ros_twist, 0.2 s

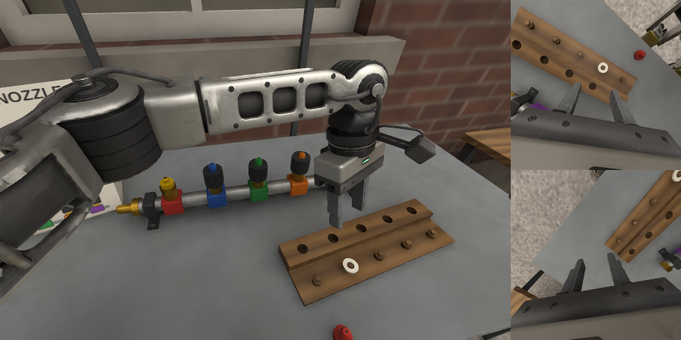R 320 -460 989, 0 0 -100, 41 91 0, 42. L 360 -185 940, -21 -14 -97, -54 84 0, 53. Base. Camera 124 -7 1248, 76 -6 -65, -8 -100 0

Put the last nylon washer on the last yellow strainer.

right_twist: {linear: {x: 0.000, y: 0.000, z: 0.000}, angular: {x: 0.00, y: 0.00, z: 0.00}}
right_gripper: {position: 0.042}
left_twist: {linear: {x: -0.137, y: -0.038, z: -0.091}, angular: {x: 0.09, y: -0.17, z: -0.51}}
left_gripper: {position: 0.053}
cmd_vel: {linear: {x: 0.000, y: 0.000}, angular: {z: 0.00}}
